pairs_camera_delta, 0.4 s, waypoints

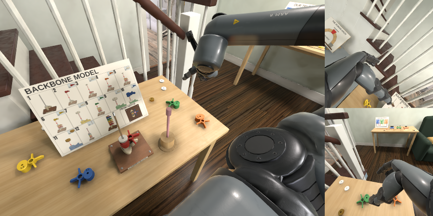R 132 -134 581, -38 23 90, 87 -25 43, 47, tips 16 3 124, 27 89 125, 6 44 75, -13 40 67. L -564 62 36, 22 -47 85, 97 8 -21, 96, tips 17 13 122, 29 -106 123, 6 -107 125, -18 -107 121. Base. Head -36 45. Camera 1329, 0 -70 -71

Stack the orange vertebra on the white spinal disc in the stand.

R: position x=+70 y=+116 z=+55 rotation rx=-5.7 ry=+15.1 rz=+8.5 grip=+1 thumb thumb_x=+0 thumb_y=+0 thumb_z=+0 index index_x=+0 index_y=+1 index_z=+0 middle middle_x=+0 middle_y=+0 middle_z=+0 ring ring_x=+0 ring_y=+0 ring_z=+0 | L: position x=+0 y=+0 z=+0 | base forward=+0 left=+0 turn_left=+0.0 | head pan=+0.0 tilt=-0.1
